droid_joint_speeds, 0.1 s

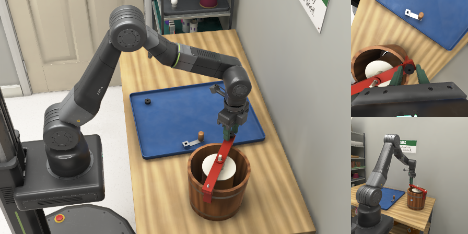R joints 1 40 72 0 68 -131, 614 -73 1030, 0 0 -100, 77 64 0, 35. Torso joints 492. Base. Camera 255 -1119 2204, 11 69 -71, 99 -15 1

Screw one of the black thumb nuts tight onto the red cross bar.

[0.00, 0.00, -0.01, 0.00, 0.01, -2.06, 0.68, 0.000, 0.000, 0.000, 0.00]
